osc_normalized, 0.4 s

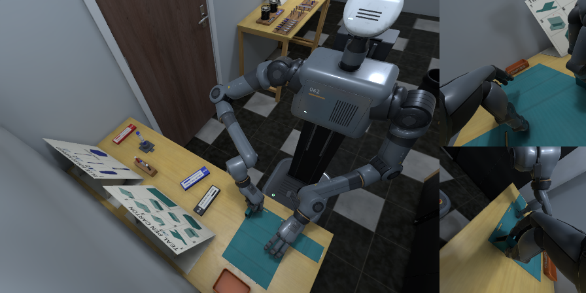R 471 -113 53, 27 -1 -96, 4 100 0, 19, tips 17 29 124, 25 65 125, 6 65 124, -13 40 66. L 541 35 38, 36 -23 -91, -93 3 -37, 96, tips 18 10 122, 29 -106 123, 6 -107 125, -18 -107 121. Base. Camera 791 51 1021, -43 -40 -81, -57 82 -10

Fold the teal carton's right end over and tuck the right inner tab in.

[-0.003, -0.002, 0.003, 0.000, 0.000, 0.000, 1.00, 0.012, 0.099, -0.030, -0.006, -0.061, -0.014, 0.000, -0.060, -0.019, 0.000, 0.000, -0.033, -0.009, 0.008, 0.150, -0.004, -0.002, -0.011, -1.00, 0.000, 0.000, 0.000, 0.000, 0.000, 0.000, 0.000, 0.000, 0.000, 0.000, 0.000, 0.000, 0.000, 0.000, -0.002]
